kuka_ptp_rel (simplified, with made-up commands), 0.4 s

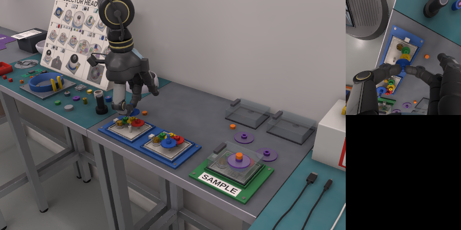R joints 34 37 -5 131 23 10 -58, 444 -298 874, 5 -1 -100, 100 -5 5, 7, tips 0 -17 158, 30 95 176, 0 13 160, -30 103 173. Torso joints 582. Camera -315 -661 1348, 81 26 -52, 28 -96 -5

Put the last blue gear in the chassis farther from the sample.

PTP_REL {A1 3.90, A2 0.23, A3 2.43, A4 2.04, A5 -0.67, A6 -2.65, A7 -2.28}
GRIP(0.0)
